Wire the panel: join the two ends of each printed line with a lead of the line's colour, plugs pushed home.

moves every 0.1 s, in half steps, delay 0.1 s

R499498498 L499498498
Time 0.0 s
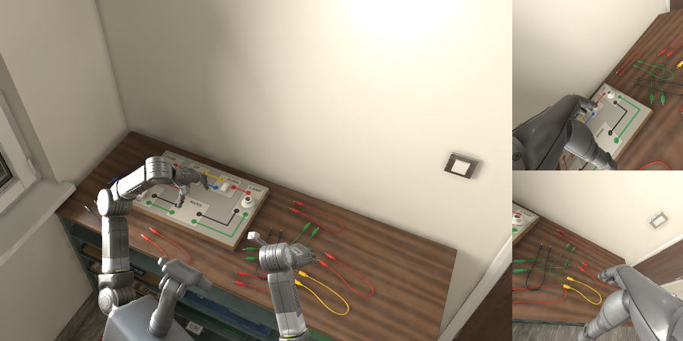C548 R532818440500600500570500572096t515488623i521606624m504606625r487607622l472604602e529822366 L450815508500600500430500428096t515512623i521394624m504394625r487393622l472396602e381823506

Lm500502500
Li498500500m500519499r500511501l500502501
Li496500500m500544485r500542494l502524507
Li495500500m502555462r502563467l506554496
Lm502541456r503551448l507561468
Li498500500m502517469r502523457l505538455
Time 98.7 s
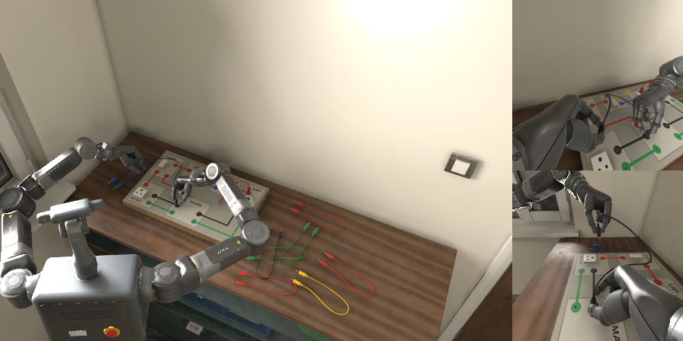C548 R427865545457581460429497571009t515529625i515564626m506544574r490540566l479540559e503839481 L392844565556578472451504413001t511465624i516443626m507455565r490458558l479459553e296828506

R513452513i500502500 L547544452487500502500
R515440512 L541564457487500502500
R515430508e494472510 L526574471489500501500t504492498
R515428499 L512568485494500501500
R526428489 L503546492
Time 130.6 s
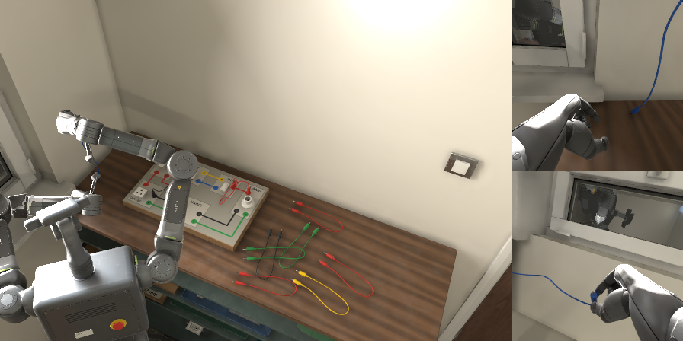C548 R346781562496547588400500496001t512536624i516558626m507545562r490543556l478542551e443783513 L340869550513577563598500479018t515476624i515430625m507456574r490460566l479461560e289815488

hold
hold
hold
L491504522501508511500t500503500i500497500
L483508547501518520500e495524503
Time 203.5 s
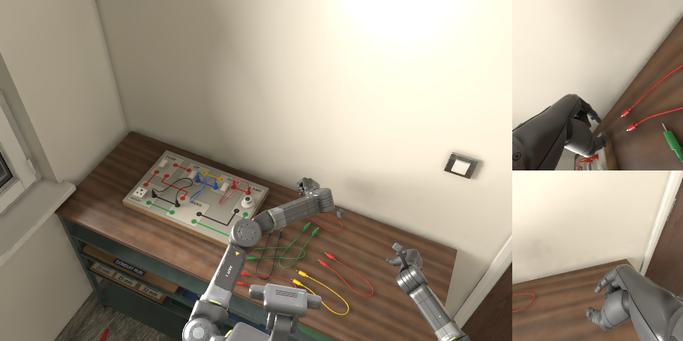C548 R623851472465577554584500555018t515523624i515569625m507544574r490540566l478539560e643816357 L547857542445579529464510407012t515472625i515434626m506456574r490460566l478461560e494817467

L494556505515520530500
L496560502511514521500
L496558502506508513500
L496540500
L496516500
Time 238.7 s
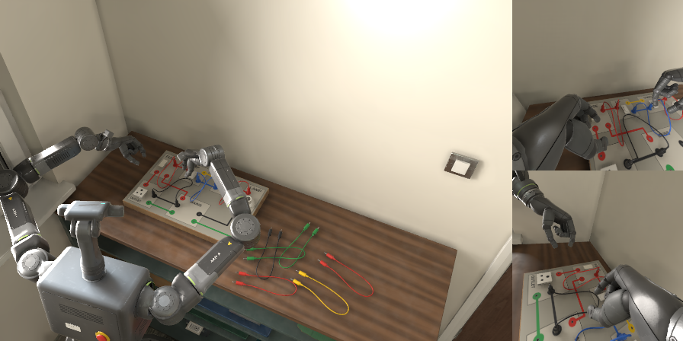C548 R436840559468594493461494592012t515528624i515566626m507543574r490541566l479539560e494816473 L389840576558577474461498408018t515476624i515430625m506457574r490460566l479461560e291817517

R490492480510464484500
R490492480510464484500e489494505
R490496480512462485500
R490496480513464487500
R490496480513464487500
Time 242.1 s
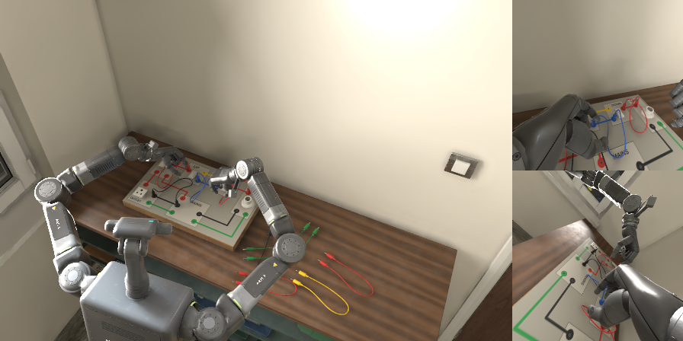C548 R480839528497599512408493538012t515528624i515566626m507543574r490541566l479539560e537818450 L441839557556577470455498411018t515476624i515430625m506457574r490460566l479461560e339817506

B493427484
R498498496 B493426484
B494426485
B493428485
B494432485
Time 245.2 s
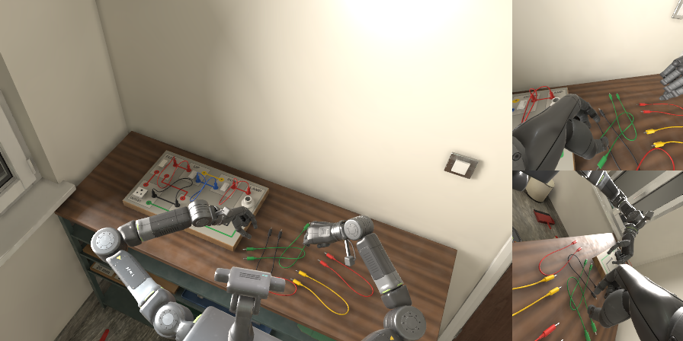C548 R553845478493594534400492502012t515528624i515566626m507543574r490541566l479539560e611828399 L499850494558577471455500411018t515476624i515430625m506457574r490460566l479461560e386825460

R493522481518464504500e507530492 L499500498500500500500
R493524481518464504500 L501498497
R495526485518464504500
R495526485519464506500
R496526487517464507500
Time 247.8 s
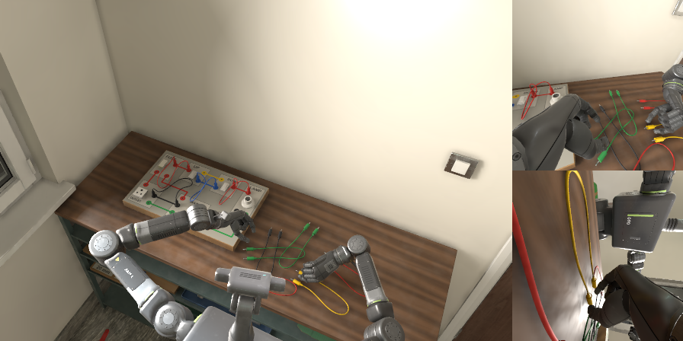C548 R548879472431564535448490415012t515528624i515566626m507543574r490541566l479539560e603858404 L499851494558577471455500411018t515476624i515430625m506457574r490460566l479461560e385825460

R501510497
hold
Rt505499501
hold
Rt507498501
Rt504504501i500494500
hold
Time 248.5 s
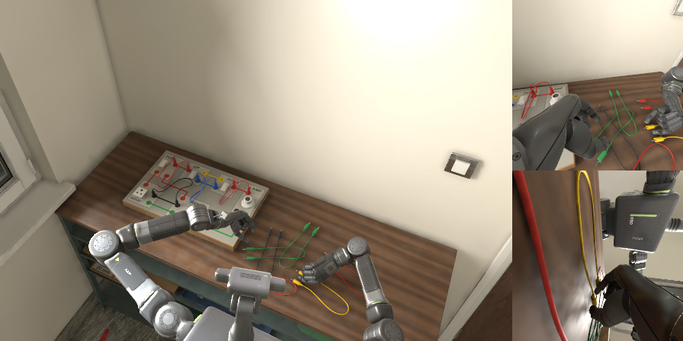C548 R548880472431564535448490415010t511529624i515566626m507543574r490541566l479539560e603858404 L499851494558577471455500411018t515476624i515430625m506457574r490460566l479461560e385825460

Rt504505500i501494500
Rt504507500i501493500
hold
R498504496497500499500t504506500i501492499
R499504498t504506498i502491497
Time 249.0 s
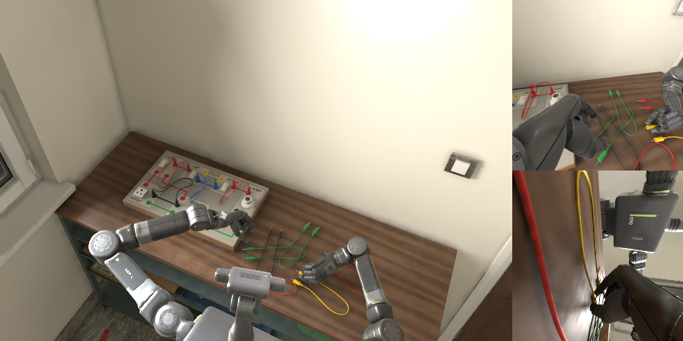C548 R548880472431564535448490415002t512534625i515559627m507543574r490541566l479539560e603858404 L498851494558577471455500411018t515476624i515430625m506457574r490460566l479461560e385825460

Rt505517494i503481493m500500498r500500497l500501498
Rt506527489i505472487m500500497l501500497
Rt506529487i506470485m500500497r500500497l501500497
R501494497t506528488i506469485m500500497r500500497l501500497
R501474497m500500497r500500497
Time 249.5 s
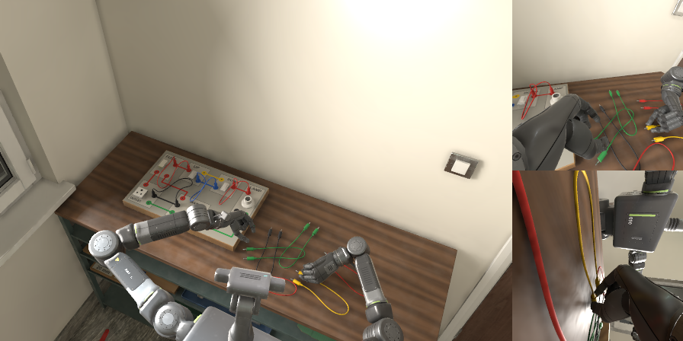C548 R548880472431564534448489415000t512537624i516558626m507543571r490541563l479539557e603858404 L498851494558577471455500411018t515476624i515430625m506457574r490460566l479461560e385825460

R502446499504504503500m500500497r500500497l500500498
R501418497508508507500t505521492i504477490m500500497r500500497l500500498e519474488
R503402496513514512500t504513496i502485495m500500497l500500498e526474480
R502394495514516515500t505514496m500500497r500501497l500501498e527476478
R503390496515518517500t505517494i503482493m500500497l500501498e522480478
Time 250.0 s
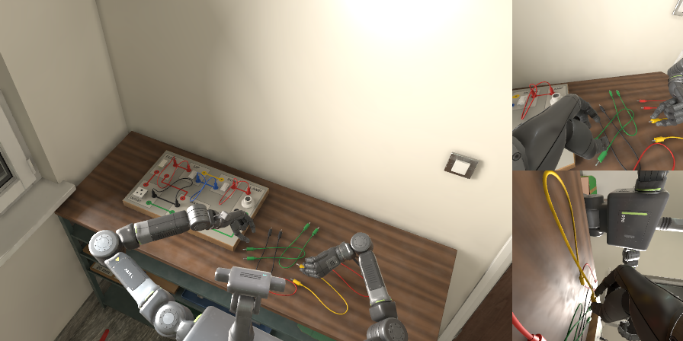C548 R548864472431559542443491418000t512536624i516557626m507543566r491540559l479539553e607853401 L498851494558577471455500411018t515476624i515430625m506457574r490460566l479461560e385825460

R502390499518518518500t504516495i503484494e519480479
R503388501518518518500t504515495i503485494m500501498r499501498l500501499e518478482
R504390500519518515500t504517495i503484494e515476486
R504390498518518513500t504515495i502486494m500501499r499501499l500501499e514476488
R502390499518518513500r500501499e512474492
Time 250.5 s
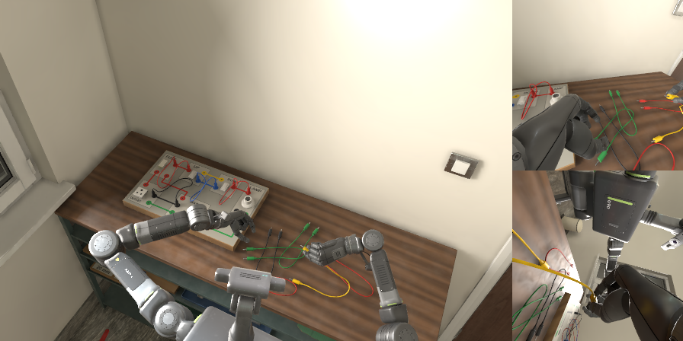C548 R549838473432543559433494426000t513535625i517557626m507544563r490542556l478541551e611847397 L499851494558577471455500411018t515476624i515430625m506457574r490460566l479461560e385825460

R502392499519518515500e510474493
R503390501519518515500t503515495i502485495r500501500e507472496
R503390501520516512500e505470497
R503390501520516512500e502468504
R501390502521516512500e501466502 L513500496
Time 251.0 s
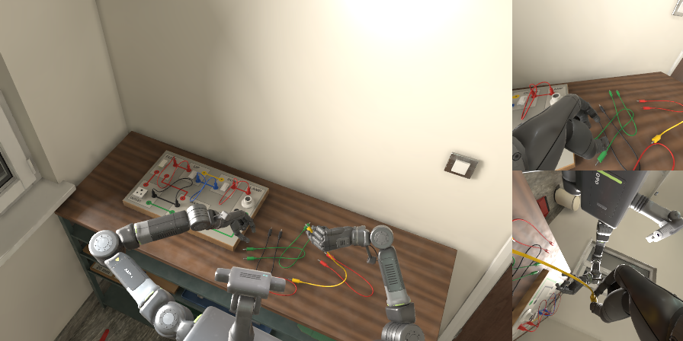C548 R550812474438526574423497436001t513535624i516557626m507545563r490543556l478542551e613840396 L499851494558577471455500411018t515476624i515430625m506457574r490460566l479461560e385825460

R500390500521518512500e501464502 L538506487
R502394499518516509500e498460505 L564518477
R504396498515512508500e494454510 L581528470
R502404499e488448515 L589534469
R501414497505504502500 L589538469
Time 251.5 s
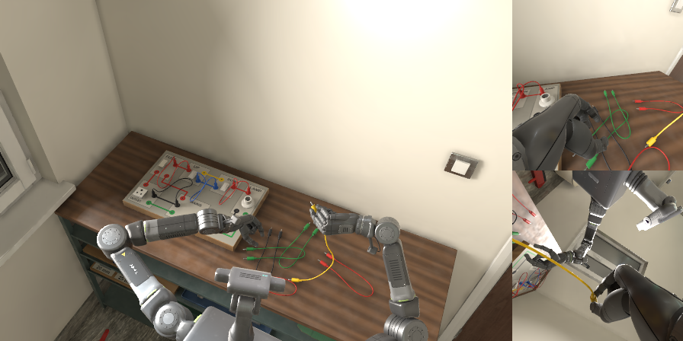C548 R550786475446510583416500445001t513535624i516557626m507545563r490543556l478542551e612830398 L511855490557577471455500411018t515476624i515430625m506457574r490460566l479461560e396822469

R499426498 L582542468500502500500
R501438497 L572540470
L561540474
R501500497 L551540477e555512529
R499522498 L536530482
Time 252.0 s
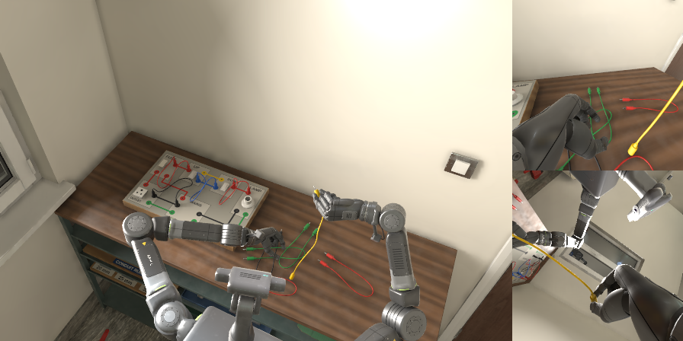C548 R550772475446509584416500446001t513535624i516557626m507545563r490543556l478542551e609822401 L528865483557577470454500411018t515476624i515430625m506457574r490460566l479461560e412824478

R501520497 L517514489
hold
R498498496
hold
hold
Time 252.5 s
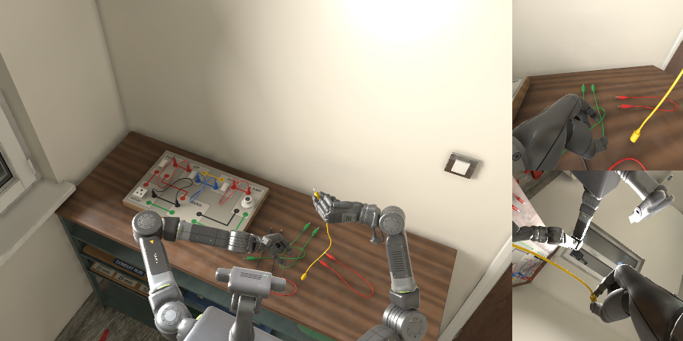C548 R550775475447509584416500446001t513535624i516557626m507545563r490543556l478542551e610824400 L531868482557577471454500411018t515476624i515430625m506457574r490460566l479461560e414824479

hold
L500500500
R499500498
hold
hold
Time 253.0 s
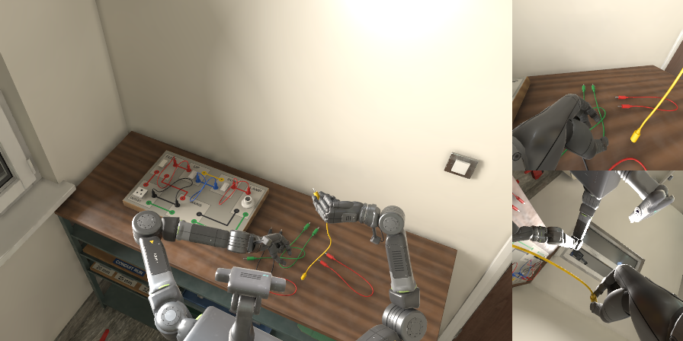C548 R550776475447509584416500446001t513535624i516557626m507545563r490543556l478542551e610824400 L531868482557577471454500411018t515476624i515430625m506457574r490460566l479461560e414825479

L499498498
hold
L500498496501500502500t500503500i500497500
L512502479499500512500
L523508462498500523500t500503500
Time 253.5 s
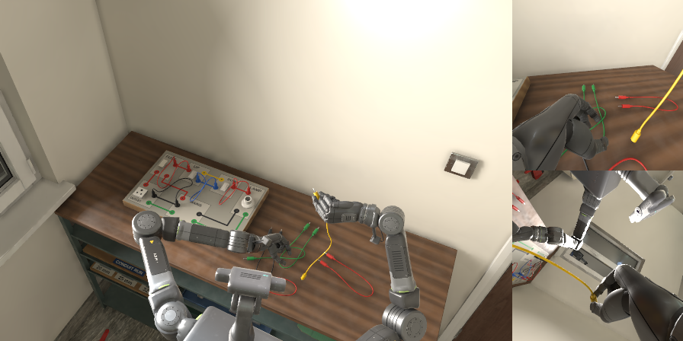C548 R550776475447509584416500446001t513535624i516557626m507545563r490543556l478542551e610825400 L531869482557577471454500411020t515477624i515428625m506456574r490460566l479461560e415824480

L538510452497500530500
L544512453498500532500
L546510459500500527500e598464513
L541510466499500521500e584470507
L537508475499500512500
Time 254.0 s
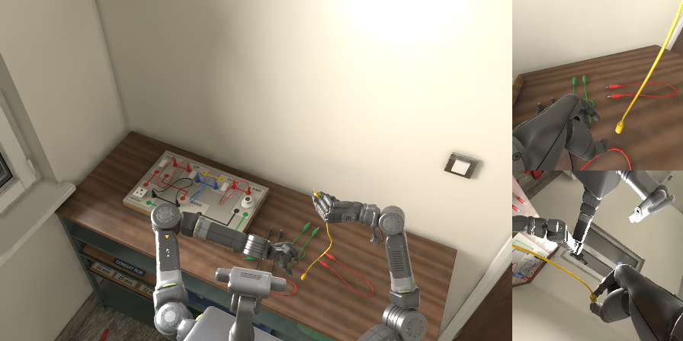C548 R550776475447509584416500446001t513535624i516557626m507545563r490543556l478542551e610825400 L540872472538587470456488411023t515479624i515427625m506456574r490460566l479461560e436816483

L529506481
L517502489
L506500495
hold
hold
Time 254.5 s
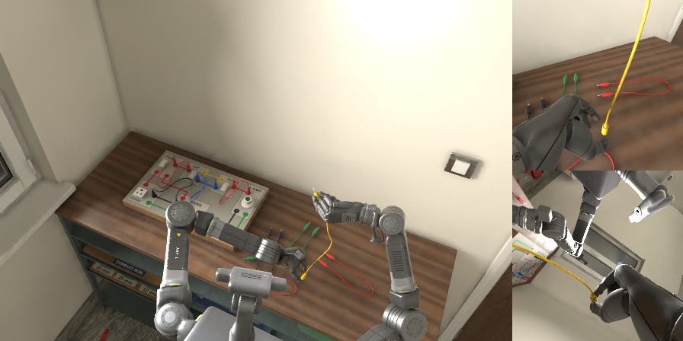C548 R550776475447509584416500446001t513535624i516557626m507545563r490543556l478542551e610825400 L545873469535589469456486411023t515479624i515427625m506456574r490460566l479461560e442816484

hold
hold
L496498497
hold
hold
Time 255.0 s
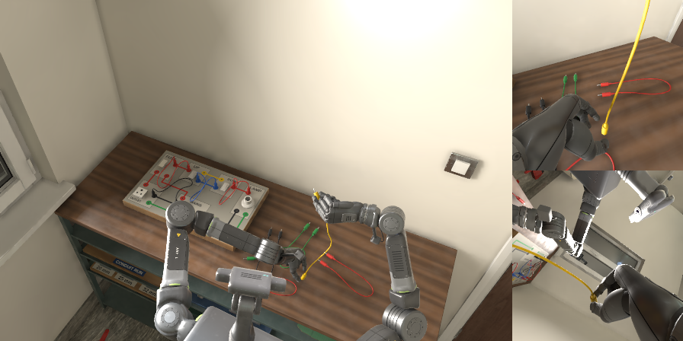C548 R550776475447509584416500446001t513535624i516557626m507545563r490543556l478542551e610825400 L545873468535588469456486411023t515479624i515427625m506456574r490460566l479461560e441816484

hold
L509498496501500502500t500497500i499502500
L516500492502498504500t501496500i500502500
L515500490t501488498i501511498m500500498r500500499l500499498
Lt500496500i500504500m501500500r500500501l500499500
Lt500497500i500503500m500500501r500500501
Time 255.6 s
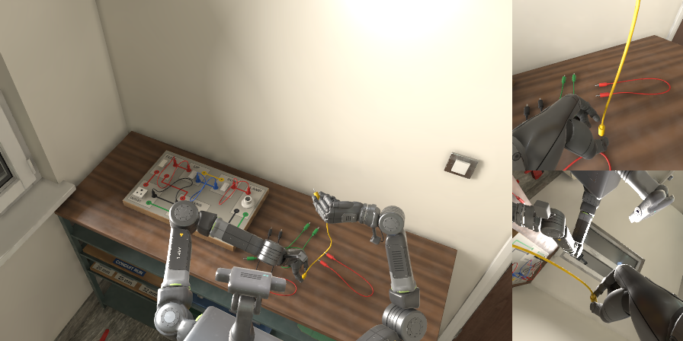C548 R551776475447509584416500446001t513535624i516557626m507545563r490543556l478542551e610825400 L547874468534589470457486411012t515472624i516433624m506456573r490460565l479461559e445815484

Lt499499501i499501501l500500501
Li500503500
Lt500496500i500504500
Lt500496500i500504500
Lt500496500i500504500
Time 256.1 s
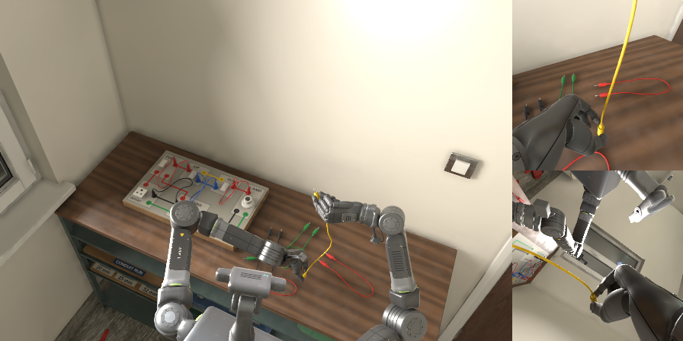C548 R550776475447509584416500446001t513535624i516557626m507545563r490543556l478542551e610825400 L547874467534589470457486411008t515469624i516436625m506457574r490460566l479461559e445815484

Lt500496500i500504500
Lt500496500i500505500
Lt500496500
Lt500493498i501507498m500500499r500500499
Lt502483493i503516493m500500497r500500497l500500498
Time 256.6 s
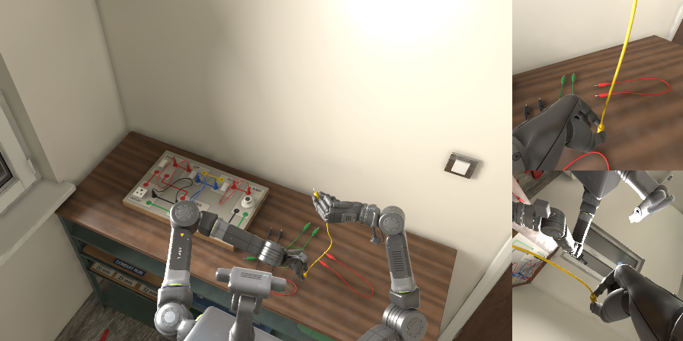C548 R550776475447509584416500446001t513535624i516557626m507545563r490543556l478542551e610825400 L547874467534589470457486411002t515465625i515440626m506456575r490460566l479461559e445815484

Lt503474488i505525488
Lt503473488i505525488m500500497r500500497l501500497
Li505525488m500500497r500500497
Lt503477490i504522490m500500497l501499498
Lt502485495i502514495m500500497r500500497l500500498
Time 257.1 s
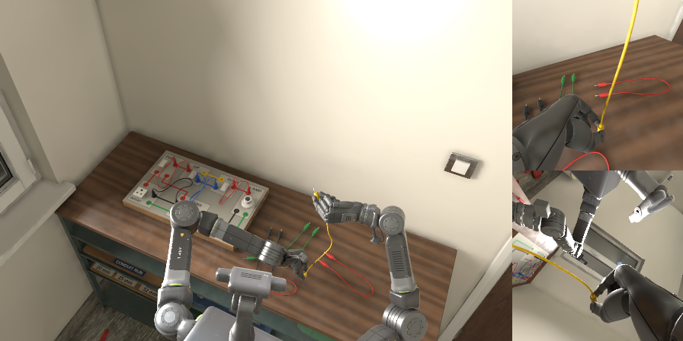C548 R550776475447509584416500446001t513535624i516557626m507545563r490543556l478542551e610825400 L547874467534589470457486411000t515463624i516442625m506456570r491460562l479460556e445815484

Lt502489496i502511496m500500497l500500498
Li501511496m500500497r499500497l500500498
Lm500500497l500499498
Lm500500497r500499497l500499498
hold
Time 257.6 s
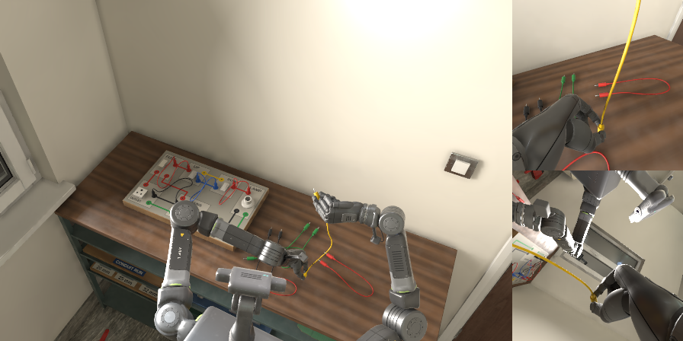C548 R550776475447509584416500446001t513535624i516557626m507545563r490543556l478542551e610825400 L547874467534589470457486411000t515464624i517441625m506456566r490460558l479459553e445815484

R503496496497502499500t502513496i502487495 Lt502490497i501510497m500499498l500499498
R513496489490512494500t502511497i502488496e512480476 Lt502491497i501509497r499499499
R524498481483524488500i501489496e523466457 L497494499t502492498i501508498
R529500474478530487500t502510497i501490497 L494486501t501493498i500507498r499498499
R529506474476532488500 L487476502
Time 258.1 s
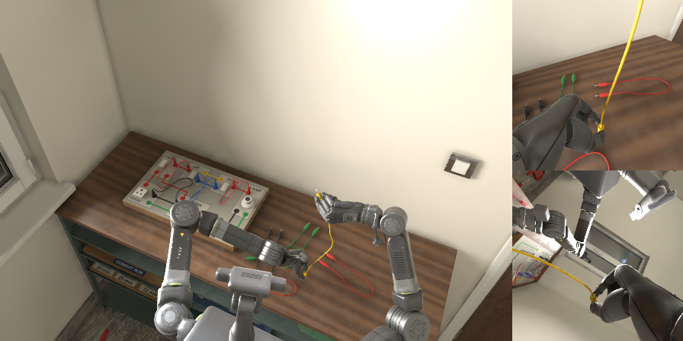C548 R554776474455518588411500455001t512535625i516557626m507545563r490543556l478542551e613820394 L547873468534589470457486411001t515464624i517441625m506455563r490458556l478458551e445815484

R527508478474532488500i502491497l500500501 L485464505t501493498r500499500
R526514480474532488500t502509497m500500501r500500501 L479458508i501506498r500500501l500500501
R522518482473530491500 L478452509499500498500t501494498m500500501
R521522483474530493500i501491497 L473448509500500496500e466478490
R518526487472530494500m500500501 L474440511r500500501e459472489
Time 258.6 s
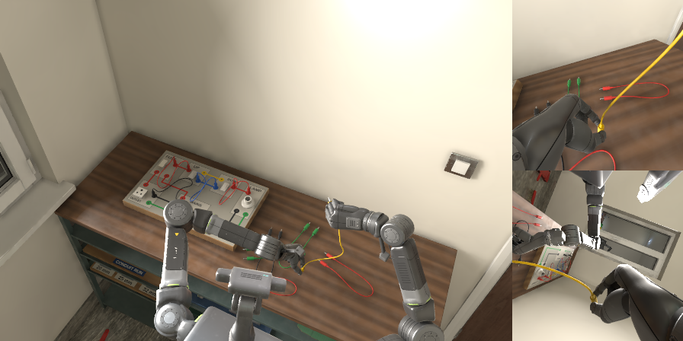C548 R561780469480539590402501478001t512535624i517557626m507545564r490543557l478542552e616813385 L543865469534589470457486411002t515464624i516441625m506455564r490457557l478458552e438811482

R516528487473532496500l501500501 L471438510502502495500l501501501
R511530490471532496500 L471434510500502496500m500500501
R509532491472532498500r500499501 L470436511500502496500t501494499
R506534495473530500500e497476486 L472434512500500496500
R506534495473530500500 L472434512501500493500
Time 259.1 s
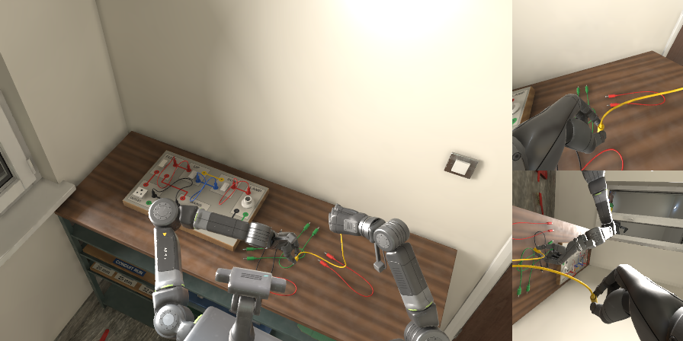C548 R566789466504559580400501504001t512535624i516557626m507545564r490542558l479542552e617808380 L537850472537588470456488411002t515465624i516441625m506455565r490457558l478459552e428807480

R504534496474530502500 L473434509
R503534496473530505500 L473434509500502496500
R502538499473532505500 L475434508500502496500
R500536500474532506500 L478434509501502493500e472486485
R498538501474530506500 L479436506
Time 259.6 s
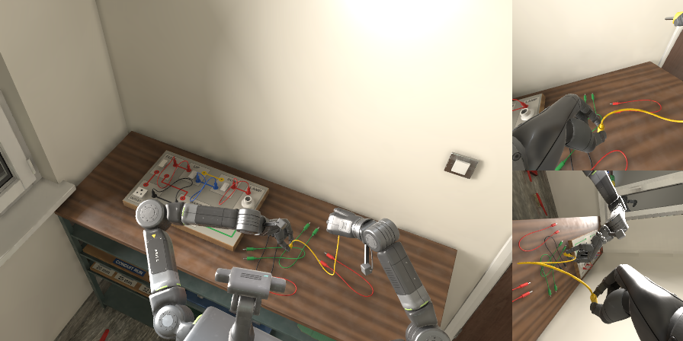C548 R568799465520576562404502529001t512535624i516557626m507545564r490542558l479542552e616804379 L531835475541586470455491411002t515465624i516441625m506455565r490457558l478459552e421804477

R498536501475530508500e494490505 L480438505500500496500
R500536500476530510500e493486504 L486440503500502496500
R500532500479528511500 L492448502
R500522500486518507500 L496470500
hold
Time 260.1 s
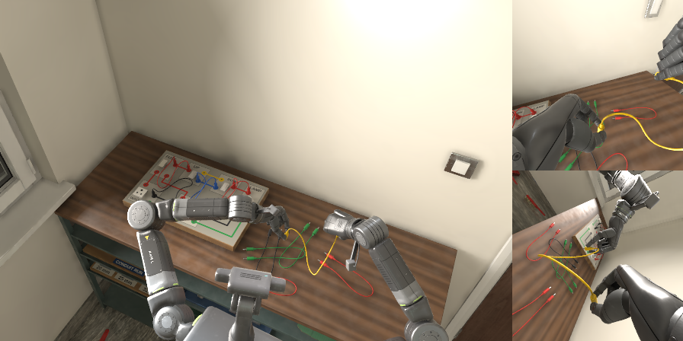C548 R568808465526588540414502550001t512535624i516557626m507545564r490542558l479542552e614802380 L527822476544585470453493412002t515465624i516441625m506455565r490457558l478459552e418801474

L499496498
hold
hold
Rt503509498m500500501l500499500
hold
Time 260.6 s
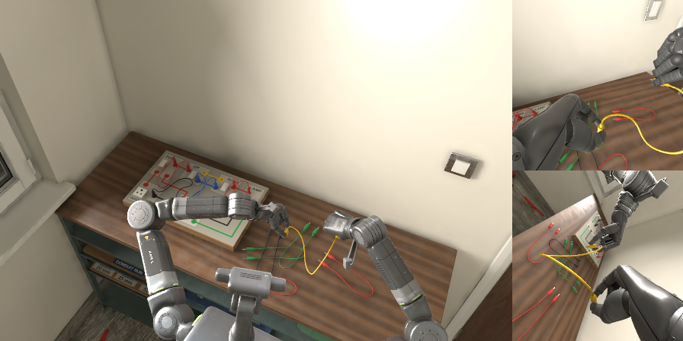C548 R568808465526588539414503552001t512535624i516557626m507545564r490542558l479542552e614801380 L527821476544585470454493412002t515465624i516441625m506455565r490457558l478459552e418800474

R496496497
hold
hold
hold
hold
B500503500
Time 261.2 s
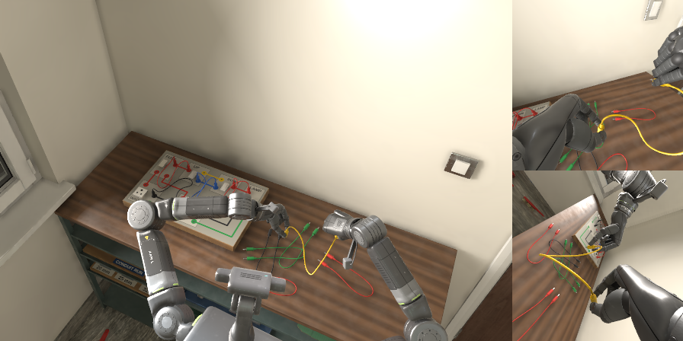C548 R568808465526588539414503552001t513535625i516557626m507545565r490542558l478541553e614801381 L527821476544585470454493412002t515465624i516441625m506455565r490457558l478459552e418801474

B500509500
B500518500
R494498501 B500527500
B499535500
B499543500
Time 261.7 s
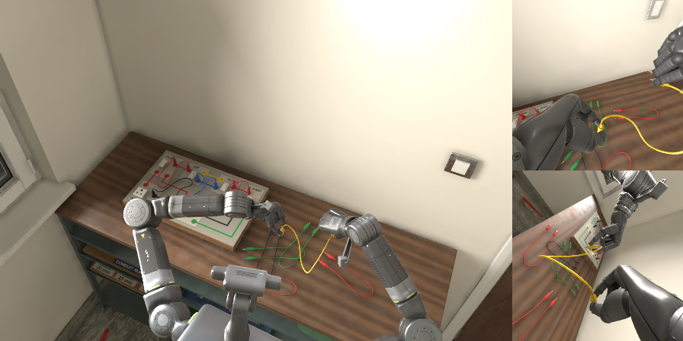C548 R561808468526588539414502552001t513535625i516557626m507545565r490542558l478541553e605801385 L521821480544585470454493412002t515465624i516441625m506455565r490457558l478459552e409801479

L496498497501500497500 B499550500
L498498496 B500556500
B499561501
B499566501
B499569501
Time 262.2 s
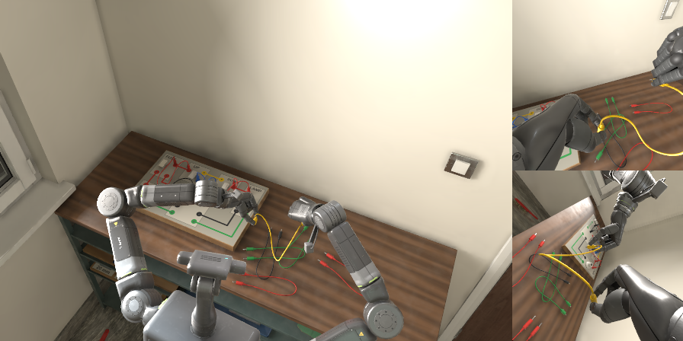C548 R536808481526588539414502551001t513535625i516557626m507545565r490542558l478541553e579801398 L496821492545584470454493412002t515465624i516441625m506455565r490457558l478459552e382801491

B499571500
B499572500
B499573500
B499571501
B499569501
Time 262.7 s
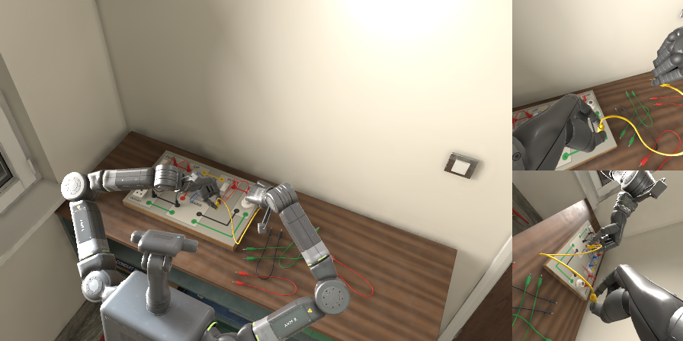C548 R503808497526588539414503551001t513535625i516557626m507545565r490542558l478541553e546801414 L463821508545584470454493412002t515465624i516441625m506455565r490457558l478459552e350801507

B500566500
B500561500
B499556500
B499550500
B499543500
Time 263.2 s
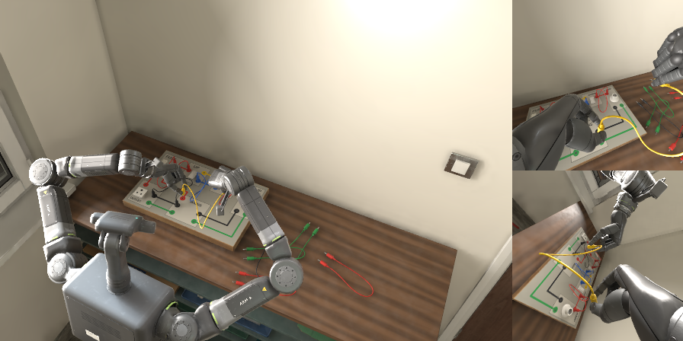C548 R474808511526588539414503551001t513535625i516557626m507545565r490542558l478541553e519801428 L434821522545584470454493412002t515465624i516441625m506455565r490457558l478459552e322801521

B500535500
B500527501
B500518500
B500510500
hold
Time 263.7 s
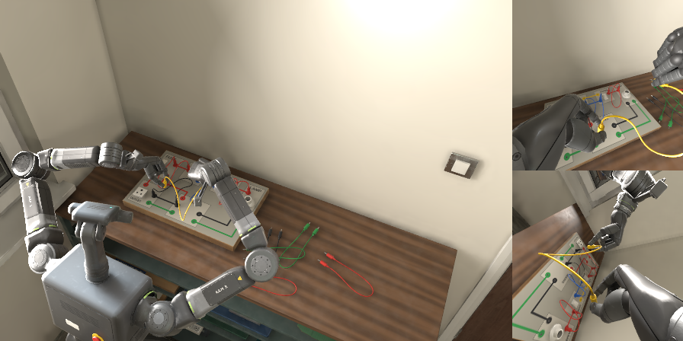C548 R461808518526588539414503551001t513535625i516557626m507545565r490542558l478541553e508801433 L420821529545584470454493412002t515465624i516441625m506455565r490457558l478459552e311801526

hold
hold
hold
hold
R501502524492512506500 L497500517
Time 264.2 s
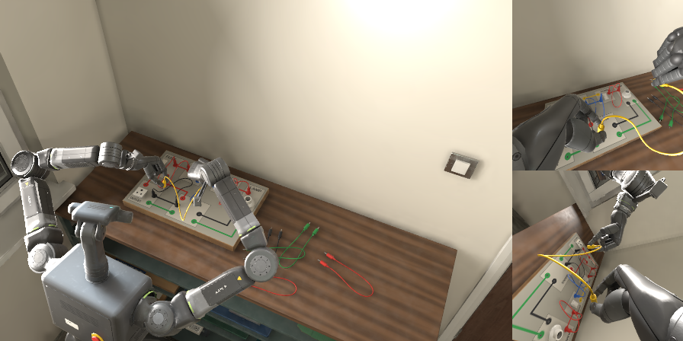C548 R461808518526588539414502551001t513535625i516557626m507545565r490542558l478541553e507801433 L421821529545584470454493412002t515465624i516441625m506455565r490457558l478459552e311801526

R505506549483524511500 L501500533501500497500
R507510568477532516500 L500502549
R507510568477532516500 L501504555500500496500
R508512565480532519500t502510497 L500504554
R509512563482530518500i501492498m500500499 L502504553500502496500
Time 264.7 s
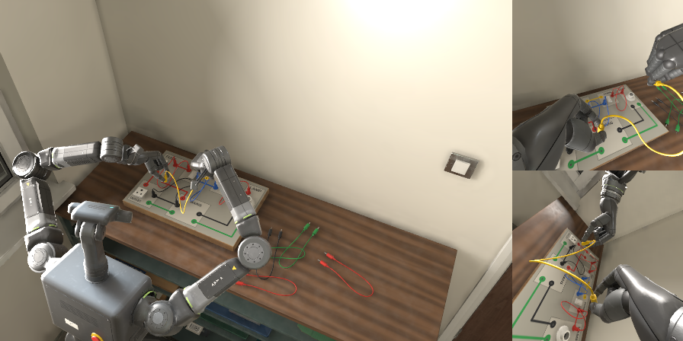C548 R462811530522595520426503567001t513535625i516557626m507545565r490542558l478541553e500799446 L421822538546583470454494412002t515465624i516441625m506455565r490457558l478459552e311804528

R511516562483532520500e461494551 L502504553
R511516562483532520500 L501506555502500495500
R511518562484532521500t501508498i501491497 L500506554e505512506
R511520562485532523500t501509498i501490497m500500501 L500506554502500495500e507508505
R512524559488532524500t501508498i501491497 L502506553e510508506
